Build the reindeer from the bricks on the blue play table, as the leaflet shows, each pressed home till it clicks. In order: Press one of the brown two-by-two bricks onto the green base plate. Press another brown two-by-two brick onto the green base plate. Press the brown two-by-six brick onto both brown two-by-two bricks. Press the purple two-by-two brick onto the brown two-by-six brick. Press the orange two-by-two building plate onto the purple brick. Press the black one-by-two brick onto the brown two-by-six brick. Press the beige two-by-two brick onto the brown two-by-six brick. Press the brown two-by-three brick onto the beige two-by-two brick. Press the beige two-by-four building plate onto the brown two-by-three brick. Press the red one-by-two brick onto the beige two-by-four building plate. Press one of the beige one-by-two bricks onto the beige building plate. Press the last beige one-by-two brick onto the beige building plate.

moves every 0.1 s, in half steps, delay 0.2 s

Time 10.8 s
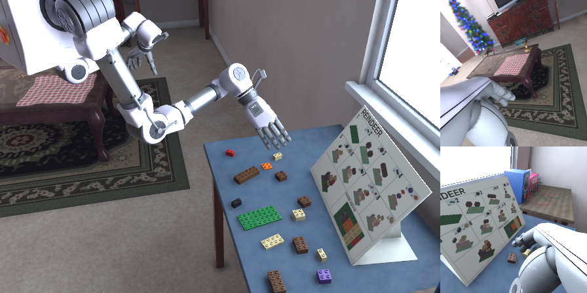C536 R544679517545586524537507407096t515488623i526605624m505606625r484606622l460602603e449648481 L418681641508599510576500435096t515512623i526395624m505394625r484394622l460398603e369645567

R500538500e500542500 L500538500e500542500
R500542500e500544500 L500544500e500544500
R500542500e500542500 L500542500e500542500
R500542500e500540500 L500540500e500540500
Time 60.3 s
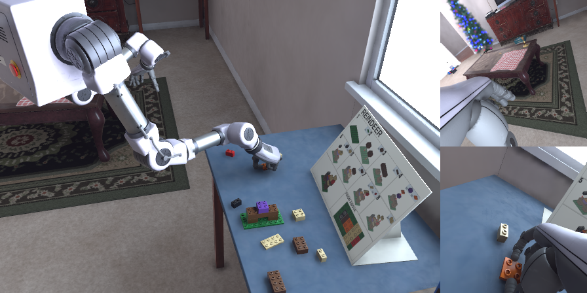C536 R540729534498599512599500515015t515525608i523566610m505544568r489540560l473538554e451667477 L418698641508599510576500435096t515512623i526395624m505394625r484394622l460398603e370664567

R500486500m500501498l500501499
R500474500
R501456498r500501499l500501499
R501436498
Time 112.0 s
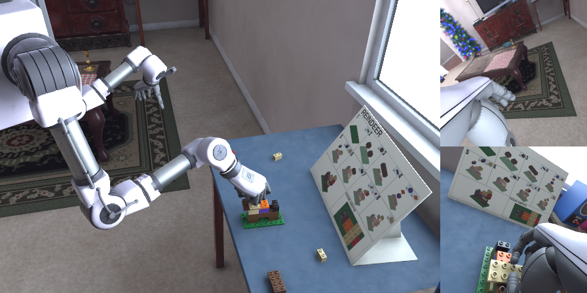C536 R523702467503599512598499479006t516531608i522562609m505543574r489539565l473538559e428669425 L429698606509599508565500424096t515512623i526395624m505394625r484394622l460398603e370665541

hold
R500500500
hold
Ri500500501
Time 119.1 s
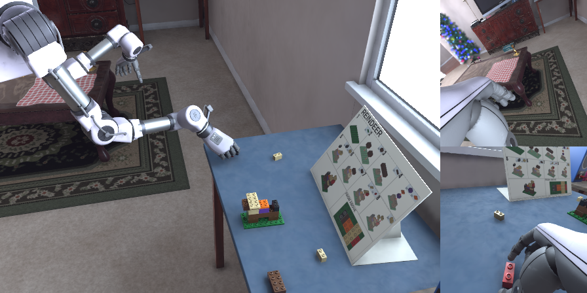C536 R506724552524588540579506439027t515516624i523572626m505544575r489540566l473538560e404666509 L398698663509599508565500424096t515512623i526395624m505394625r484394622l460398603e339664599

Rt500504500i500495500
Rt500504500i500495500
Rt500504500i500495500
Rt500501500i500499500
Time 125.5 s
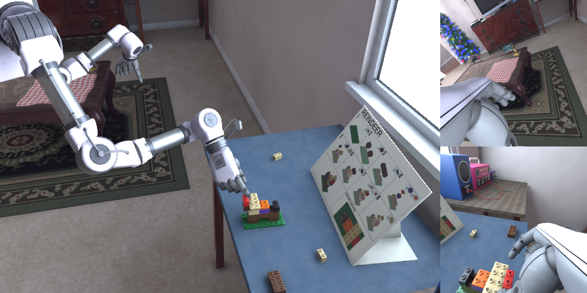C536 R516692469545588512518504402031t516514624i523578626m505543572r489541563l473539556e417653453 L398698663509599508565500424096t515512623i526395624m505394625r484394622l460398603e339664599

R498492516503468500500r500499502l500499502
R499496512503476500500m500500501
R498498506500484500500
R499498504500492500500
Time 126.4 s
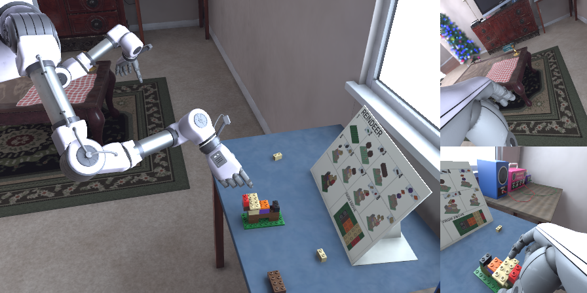C536 R515691473542588523541505409031t515515624i523578626m505544574r489540566l473537559e415647442 L398698663509599508565500424096t515512623i526395624m505394625r484394622l460398603e339664599

B500497500
B500489500
B501476500
B501464500
B502454500
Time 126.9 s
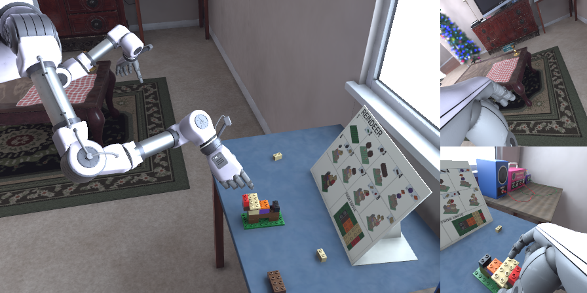C536 R518691470542588523541505409031t515515624i523578626m505544574r489540566l473537559e418647438 L400697660509599508565500424096t515512623i526395624m505394625r484394622l460398603e342664595

B502446500
B502440500
B502435500
B502435499
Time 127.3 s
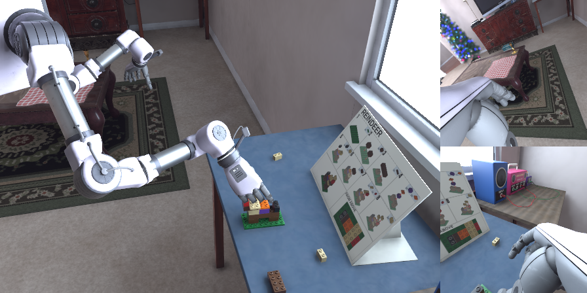C536 R533691453542588523541505409031t515515624i523578626m505544574r489540566l473537559e432647421 L415697643509599508565500424096t515512623i526395624m505394625r484394622l460398603e357664578

B502436499
R500500500 B502440500
B502447500
B501454500
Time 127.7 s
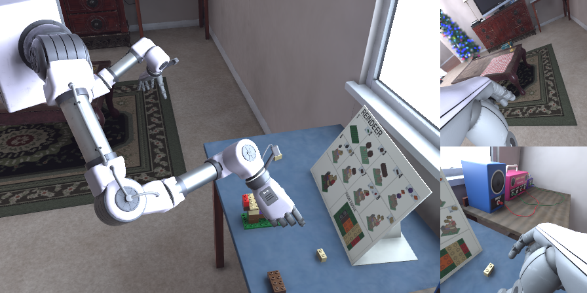C536 R551690431542588523541504409031t515515624i523578626m505544574r489540566l473537559e450647400 L434698621510599508565500424096t515512623i526395624m505394625r484394622l460398603e374664557

B501465500
B501478500
B500490500
hold
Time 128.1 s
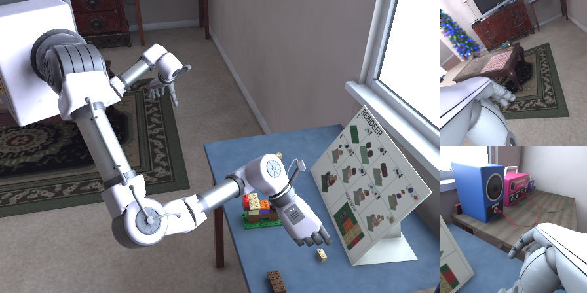C536 R562690418542588523541505409031t515515624i523578626m505544574r489540566l473537559e460647388 L444698609509599508565500424096t515512623i526395624m505394625r484394622l460398603e385664545

hold
hold
hold
hold
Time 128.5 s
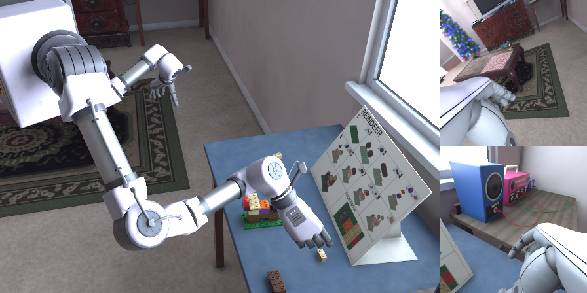C536 R561691419542588523541505409031t515515624i523578626m505544574r489540566l473537559e460647388 L444698609509599508565500424096t515512623i526395624m505394625r484394622l460398603e385664544

hold
hold
hold
R502504501500492500500
R503512502500484500500
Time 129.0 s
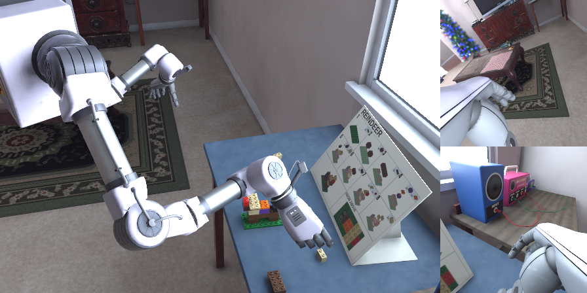C536 R561691419542588523541505409031t515515624i523578626m505544574r489540566l473537559e460647388 L444698609509599508565500424096t515512623i526395624m505394625r484394622l460398603e385664544

R508518503501472498500
R511524505503462500500
R514530505503454500500
R515534506503450500500
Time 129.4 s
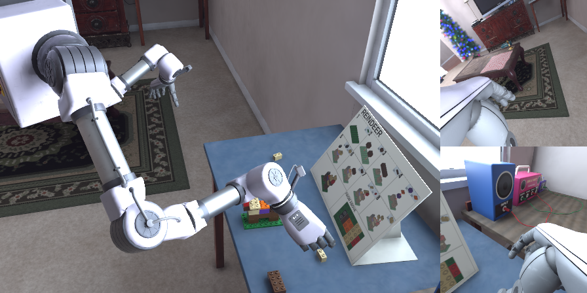C536 R563694420537588531557505418031t515515624i523578626m505544574r489540566l473537559e460644384 L444698609509599508565500424096t515512623i526395624m505394625r484394622l460398603e385664544

R514536508503446500500
R514534508503446500500
R516534509503446500500
R518534509503446500500
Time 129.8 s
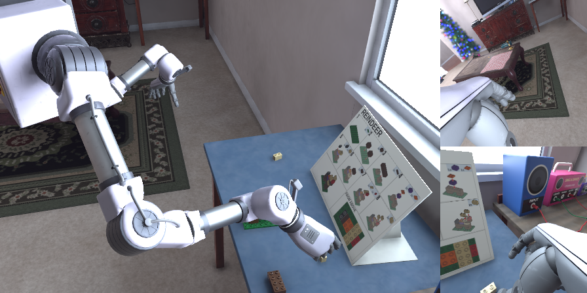C536 R565702422522587544584506446031t515515624i523578626m505544574r489540566l473537559e460641381 L444698609509599508565500424096t515512623i526395624m505394625r484394622l460398603e385664544

R518532509502450501500
R517530507500452500500
R514528508500456500500
R512524507502462501500
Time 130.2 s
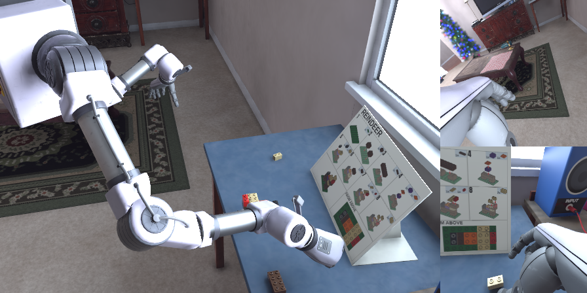C536 R568709424503586550598507481031t515515624i523578626m505544574r489540566l473537559e466641385 L444698609509599508565500424096t515512623i526395624m505394625r484394622l460398603e385664544

R510516507502470501500
R505510506500480500500
R500506503500490500500
R497504500500496500500
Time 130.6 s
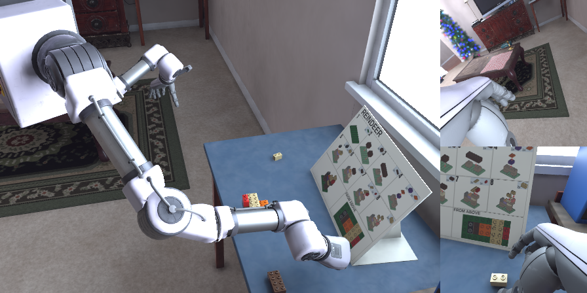C536 R570713425492586551600508503031t515515624i523578626m505544574r489540566l473537559e473641391 L444698609510599508565500424096t515512623i526395624m505394625r484394622l460398603e385664544

hold
hold
R505504511t500501500i500499500
R505512521t500505500i500496500
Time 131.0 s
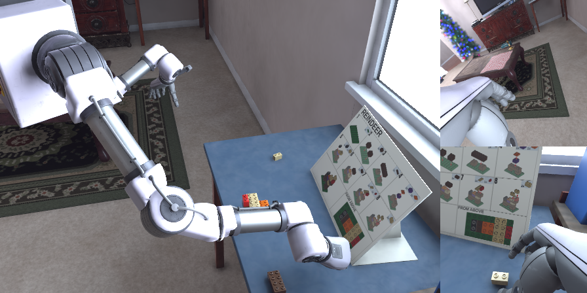C536 R570713426491586551600508505031t515515624i523578626m505544574r489540566l473537559e474641392 L444698609509599508565500424096t515512623i526395624m505394625r484394622l460398603e385664544

R505524526500502500500i500495500
R505534521i500495500
R503534512t500504500i500495500
R502530504i500495500
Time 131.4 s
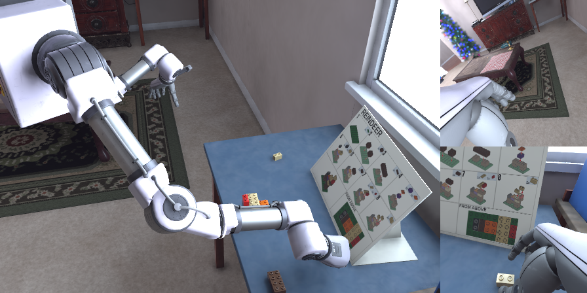C536 R571718430491586551600508504024t515519624i523573626m505544574r489540566l473537559e475645398 L444698609509599508565500424096t515512623i526395624m505394625r484394622l460398603e385664544

R500522500t500503500i500495500
R500514500t500503500i500495500
R500506500t500504500i500495500
R500502500i500495500
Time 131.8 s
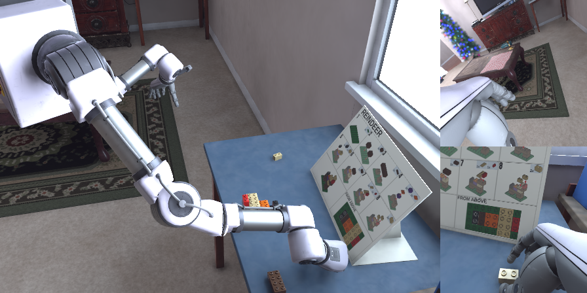C536 R571723431491586551600508504018t515523624i522567626m505544574r489540566l473537559e476646403 L444698609509599508565500424096t515512623i526395624m505394625r484394622l460398603e385664544

Rt500504500i500495500
Rt500504500i500495500
Rt500504500i500495500
Rt500504500i500495500
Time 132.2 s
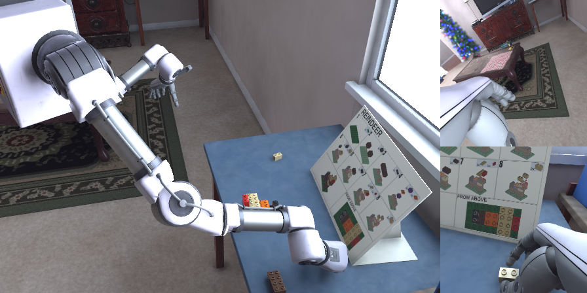C536 R571723431492586551600508504010t515528624i522560626m505544574r489540566l473537559e476646403 L444698609509599508565500424096t515512623i526395624m505394625r484394622l460398603e385664544

Rt500504500i500495500
Rt499504500i499494500
R500492500t500504499i500494498
R498486499t501513496i499486494m500500498r500500498l500500498
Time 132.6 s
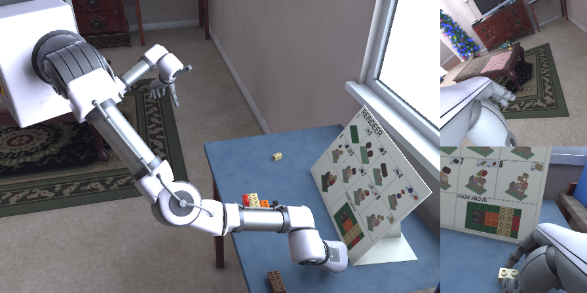C536 R571723431492586551600508504006t515530625i521557626m505544574r489540566l473537559e476646403 L444698609509599508565500424096t515512623i526395624m505394625r484394622l460398603e385664544

R494482501500506500500t503522492i498479489m500500497r500500497
R488480506500512500500t503524491i498479489m500500497l500500497
R475478514499524502500t505525491i498477489m500500497r500500497
R463476523499536502500i498478489m500500497r500500497l500500498
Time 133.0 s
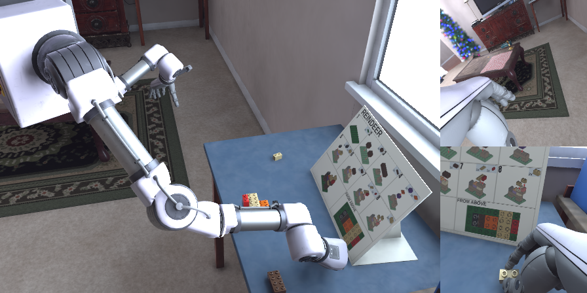C536 R570719431494586551600508499003t512531624i521554625m505544571r489540563l473537557e472647398 L444698609509599508565500424096t515512623i526395624m505394625r484394622l460398603e385664544

R453474530502544501500t508524491m500500497l500500498
R451472533502548501500t508525491m500500497r500500497l500500498
R451470533502552501500t504516494i499485492m500500497r500501497l500501498
R448468534502556501500t502494503i501508504m500500503r500500502l500500501
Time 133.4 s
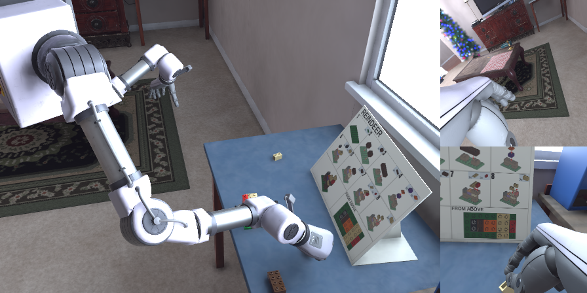C536 R560713437510586549593509465000t513540622i520546622m505544567r489540559l473537554e459651392 L444698609509599508565500424096t515512623i526395624m505394625r484394622l460398603e385664544

R463480523500538500500t502498503i500505504m500500507r500500507l500500506
R485492511t502501502i500503503
Rt501504500m500500504l500500504
R501500498502500501500t500506500
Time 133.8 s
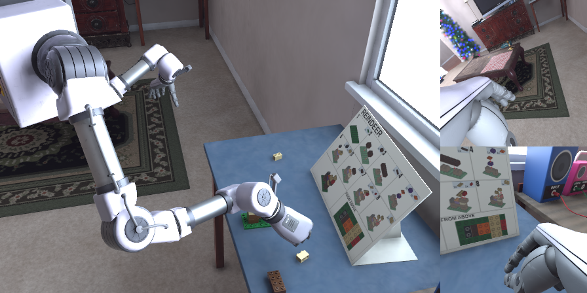C536 R554709441521586546583509446000t515537625i521552626m505544573r489540565l473537559e451655394 L443698609509599508565500424096t515512623i526395624m505394625r484394622l460398603e385664544

Rt501510497i499490496m500500499r500500499l500500499
R500500500500500500500t501505499i500496499m500500497r500500497l500500497
Rt501503499i500498500
Rt501503500i500502501m500500499r500500499l500500499
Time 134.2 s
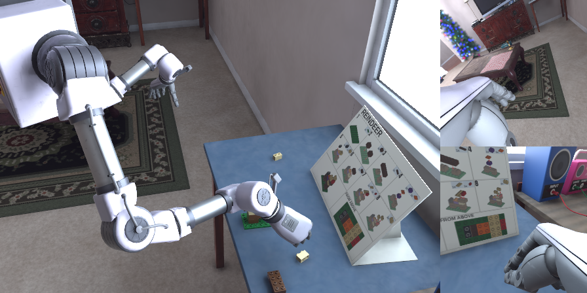C536 R554709441521586547583510446000t514540625i520548625m505544573r489540565l473538559e451655394 L444698609509599508565500424096t515512623i526395624m505394625r484394622l460398603e385664544

Rt501505499i500498500m500500501r500500501l500500501
Rt501507498i499495498m500500501r500500501l500501500
R498494489t501501499i500499500
R499488474t501487501i501514502m500500501r500500501l500500501
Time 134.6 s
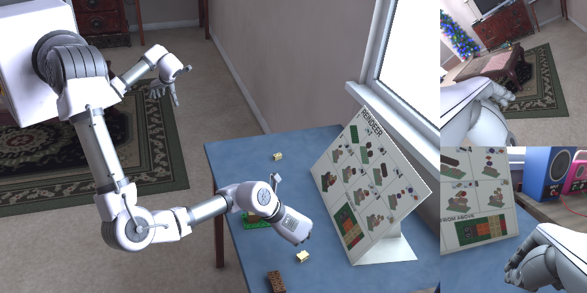C536 R555709441521586547583509446000t514541625i521550625m505544572r489540564l473538558e451655394 L444698609509599508565500424096t515512623i526395624m505394625r484394622l460398603e385664544

R498494456t501476500i502526502m500500502r500500502l500499502
R494506444t501477500i503526500
R495512446i502519498
R496512462i501508498
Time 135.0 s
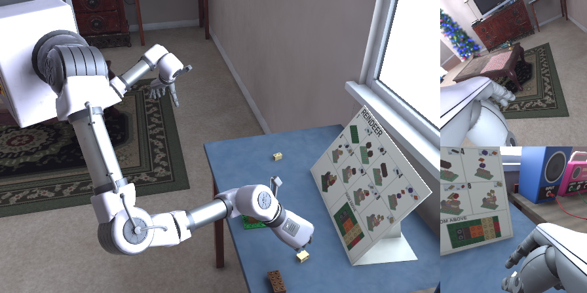C536 R554709431521586546583509446024t515519625i523572627m505543574r489540566l473537559e452649385 L444698609509599508565500424096t515512623i526395624m505394625r484394622l460398603e385664544

R499508482
hold
R500500500
hold
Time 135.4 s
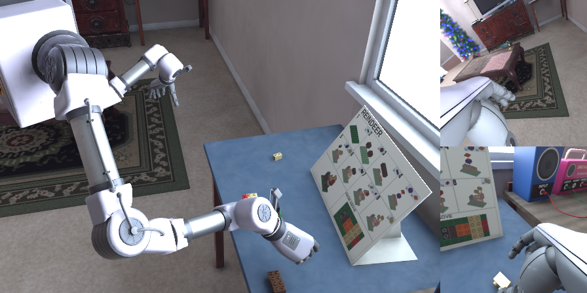C536 R553710427521586547583509446030t515515625i523577626m505544574r489540566l473537559e452646382 L444698609509599508565500424096t515512623i526395624m505394625r484394622l460398603e385664544

hold
R500500500496496502500
R502500501490490503500
R506500502484484505500
R509502504477478508500
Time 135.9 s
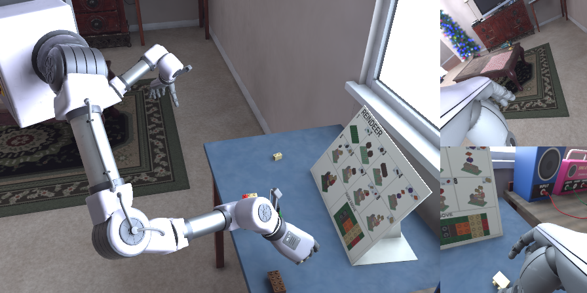C536 R553710427518588544585509448030t515515625i523577626m505544574r489540566l473537559e452646382 L444698609509599508565500424096t515512623i526395624m505394625r484394622l460398603e385664544

R508504506468472509500
R508504509464468508500
R508504509464466506500
R508504506462466504500
